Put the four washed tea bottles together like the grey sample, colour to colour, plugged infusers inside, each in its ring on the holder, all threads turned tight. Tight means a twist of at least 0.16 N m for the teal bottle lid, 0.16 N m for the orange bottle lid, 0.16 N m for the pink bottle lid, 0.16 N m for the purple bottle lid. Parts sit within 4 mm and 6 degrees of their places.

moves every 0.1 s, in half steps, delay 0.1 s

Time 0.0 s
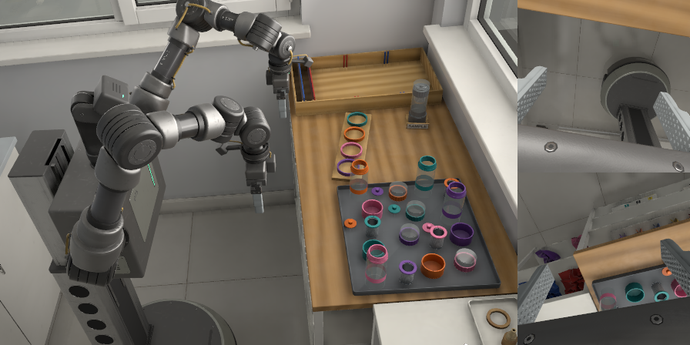C543 R480751500500600500505500600110e423665459 L497759606500600500495500400110e439686630

hold
R500498500 L500496500
R500490500e500490500 L500490500e500490500
R500480500e500480500 L500482500e500480500
R500472500e500470500 L498472499e500472500
R498466499e500464500 L498464499e500466500
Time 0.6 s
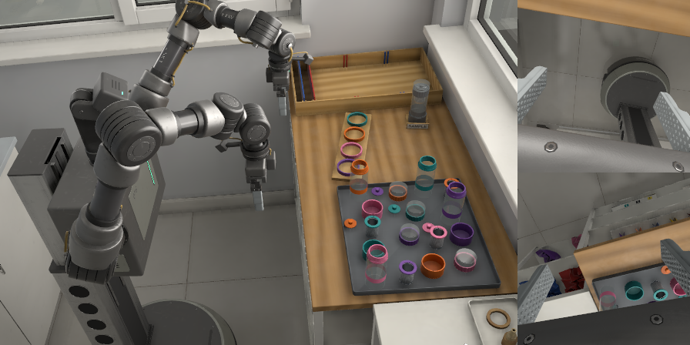C543 R480748500500600500505500600110e423663459 L497756606500600500495500400110e439684629

R498456499e498458499 L500456500e500458500
R500448500e496456499 L500448500e499454497
R500448500e496458501 L500448500e499454496
R500456500e498458499 L499456497e499458497
R501460498e500458500 L498460499e500458500
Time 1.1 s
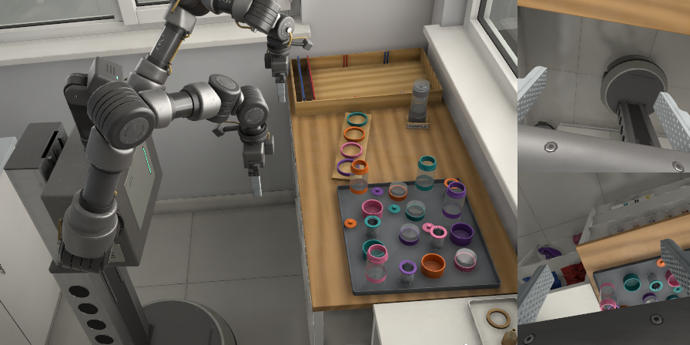C543 R480735500500600500505500600110e422652459 L497743606500600500495500400110e438672629

R500460500e500458500 L500460500e500460500
R500458500e500458500 L502458501e500458500
R498460499e501458498 L500460500e502460501
R498460499e501460498 L498460499e500460500
R500460500e500460500 L498460499e500460500
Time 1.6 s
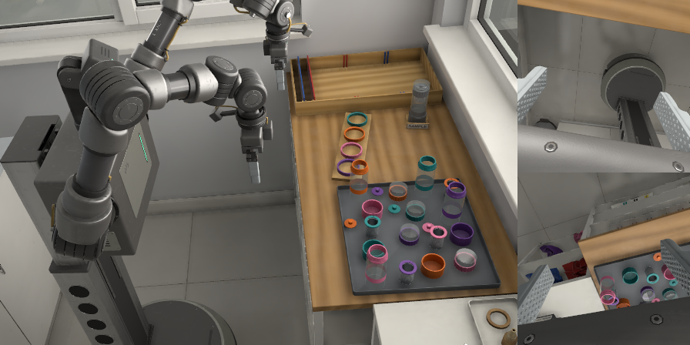C543 R480725500500600500505500600110e422641459 L497733606500600500495500400110e439661629

R500458500e500458500 L500456500e500458500
R500460500e500458500 L500458500e500458500
R500458500e500458500 L500458500e500458500
R500458500e500458500 L500460500e500458500
R500458500e500458500 L500458500e500458500
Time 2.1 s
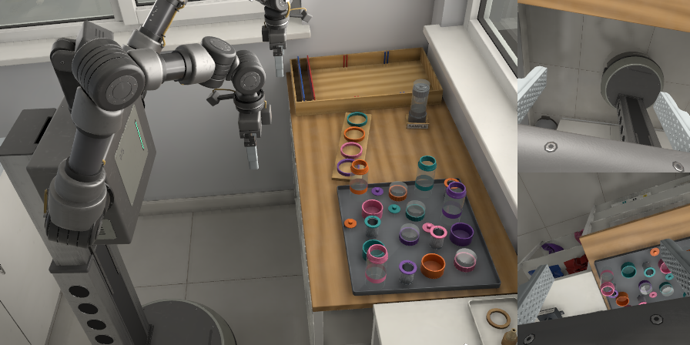C543 R480713500500600500505500600110e422630459 L497721606500600500495500400110e438650629

R499458497e500458500 L498458499e500460500
R499458497e498458499 L501456498e500458500
R500458500e500458500 L500458500e500458500
R500460500e502458501 L500460500e500458500
R500460500e502458501 L500460500e499460502
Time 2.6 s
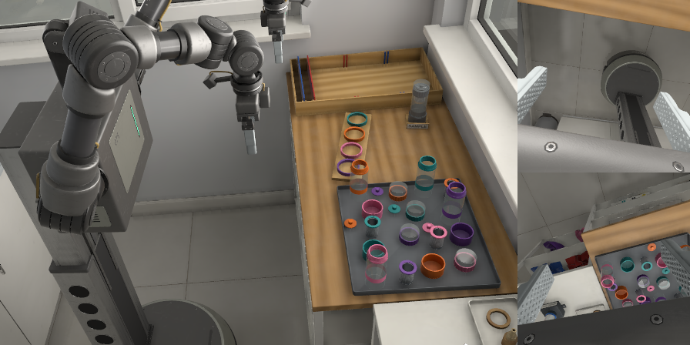C543 R480702500500600500505500600110e422618459 L497710606500600500495500400110e438638629

R500456500e500458500 L500458500e500458500
R500456500e500458500 L500456500e500458500
R498460499e500458500 L498460499e500460500
R498462499e502460501 L498462499e499460502
R500466500e504460499 L500466500e501462503
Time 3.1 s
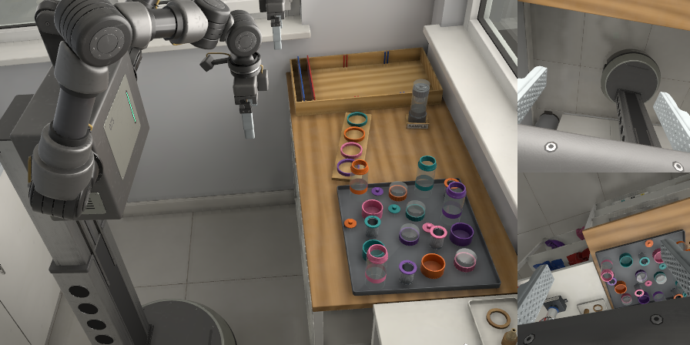C543 R480691500500600500505500600110e422607459 L497699606500600500495500400110e439627629

R500474500e506464500 L500472500e503468505
R500482500e503476499 L501482498e501478503
hold
L500498500
hold
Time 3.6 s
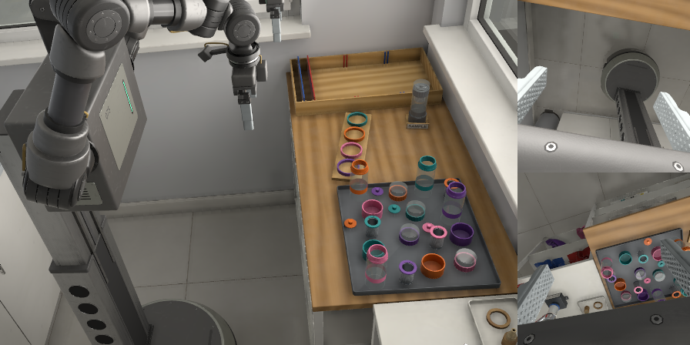C543 R480686500500600500505500600110e423600459 L497694606500600500495500400110e439620630

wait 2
R500498500
L501500496500502500500
L503506492499504502500
L505514485497508501500
L507520479497514501500
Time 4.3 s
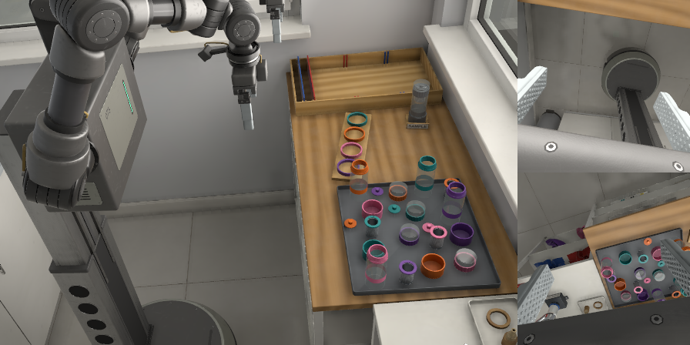C543 R480686500500600500505500600110e423600459 L497695605499600499493499400110e439620629

L509526473495518503500e525520500
L511532466494520504500e532528500
L511538461492524504500e535530497
L511544453490528505500e537534495
L509550446488530504500e540540494
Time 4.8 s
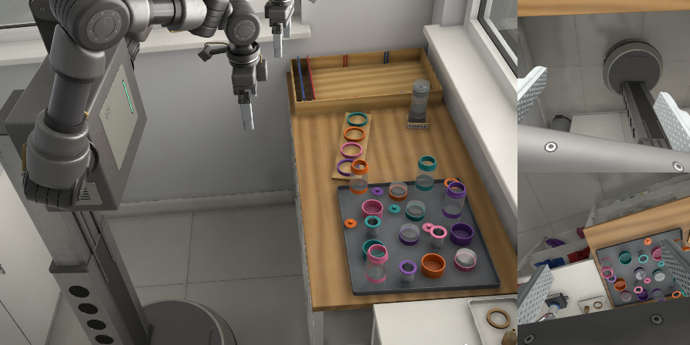C543 R480686500500600500505500600110e423600459 L500703596496600495474494404110e446626628

L507556439486534504500e544546494
L504560436484536505500e546554494
L502562431482538504500e546560494
L497568425478540503500e544566495
L494570422475540505500e544574494
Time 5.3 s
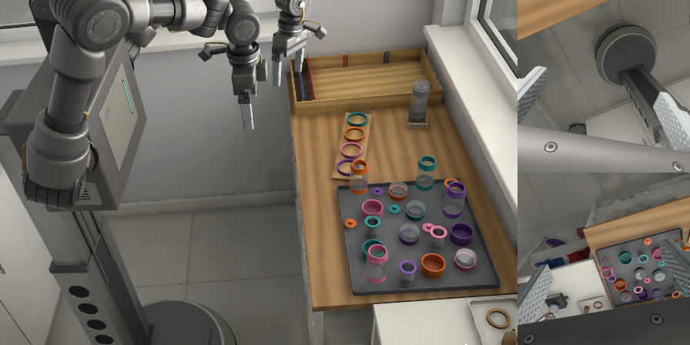C543 R480686500500600500505500600110e423600459 L502719579487598483445479420110e458639626

L489570418472538503500e542580495
L484568415470538503500e537584495
L478566413466538501500e532592498
L474566412462536500500e528600497
L471562415460534500500e522604497
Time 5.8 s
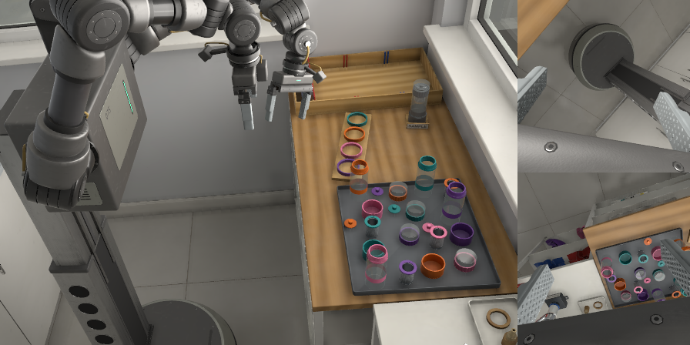C543 R480686500500600500505500600110e423600459 L498738556475590464421459453110e469661624

L471558415459532497500e518608497
L470552419457526496500e507614498
L469546420453522495500e502616501
L469542427454518493500e489614503
L471540434454514491500e480616502
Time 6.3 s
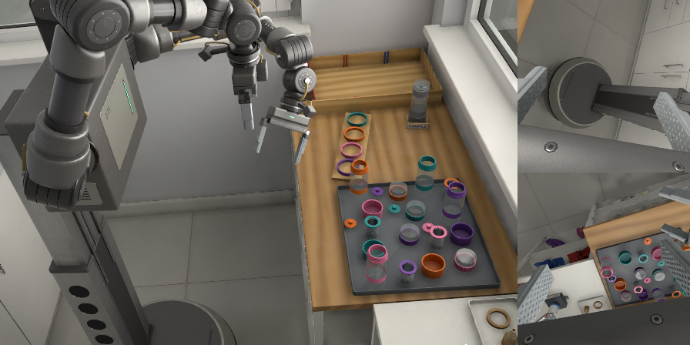C543 R480686500500600500505500600110e423600459 L490753533465571439413452494110e473690623

L476536439454508491500e472616501
L480532447455504489500e463612503
L483530456458498488500e456608505
L486530466460494487500e448606506
L492532474462490487500e442600504
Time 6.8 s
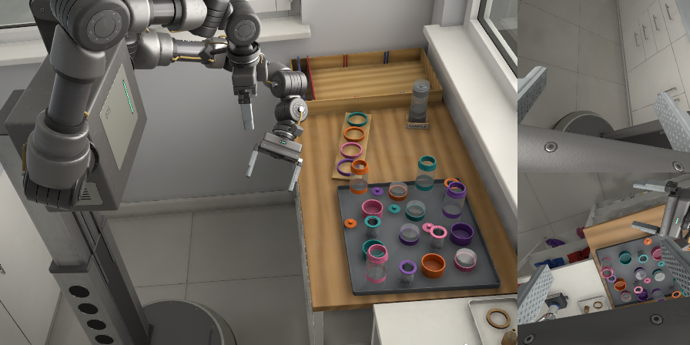C543 R480686500500600500505500600110e423600459 L484762519468545417408463516110e465720623

L497532484466486487500e436592504
L500536494471482486500e431586505
L501538503475480487500e427578505
L503540511479478487500e424572507
L504542518484476486500e422564506
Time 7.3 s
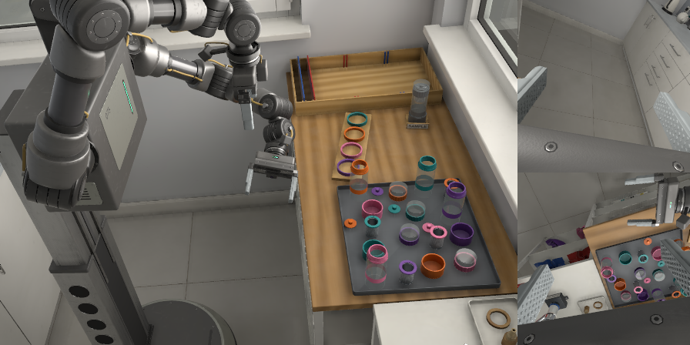C543 R480685500500600500505500600110e423600459 L484772517485523404403479510110e448744624

L503544524487476487500e422556506
L501546530490476491500e422548506
L501548534495476490500e425542505
L498548537497476491500e427536505
L496546539499478491500e431530505
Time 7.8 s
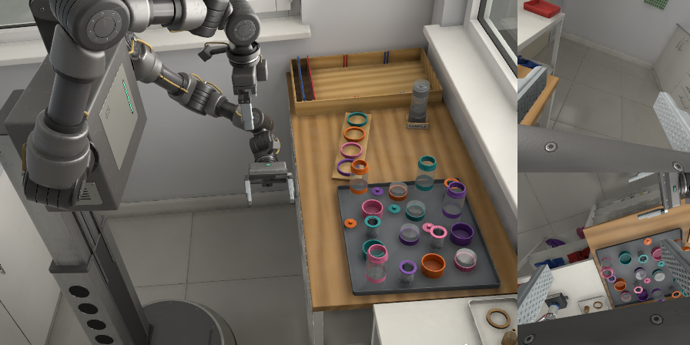C543 R480685500500600500505500600110e423600459 L485784525509515402401491490110e428759626

L493544540501480492500e436524504
L494540538502482494500e444520505
L493538535504484495500e448516504
L493536534504486495500e454512504
L493530529503488497500e461508502
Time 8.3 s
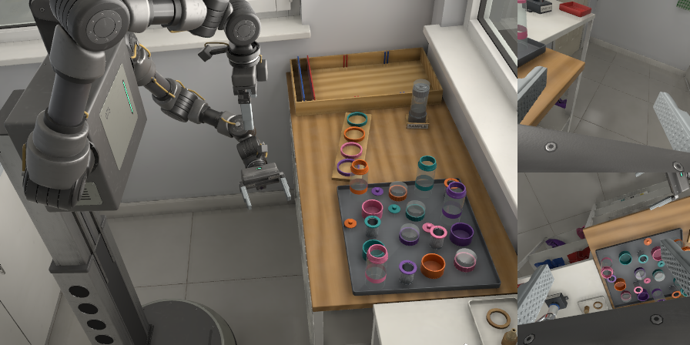C543 R480685500500600500505500600110e423600459 L483795535526515405404497473110e411765627

L494526525505490497500e466506501
L494520519504492499500e474504502
L496512513503494499500e480504502
L497506508
L499502504
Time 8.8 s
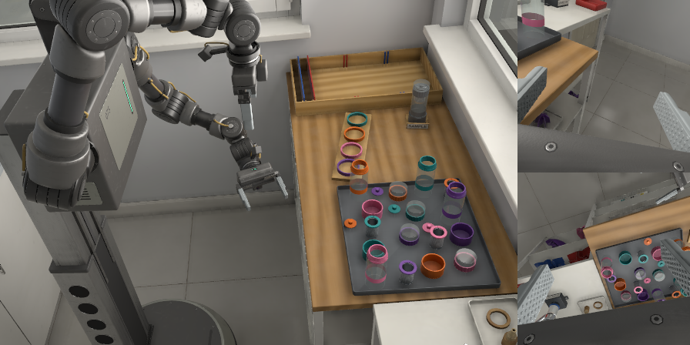C543 R480686500500600500505500600110e423600459 L481801541534517408406500465110e403767628

hold
hold
hold
B500500502
B500500508
B500500518
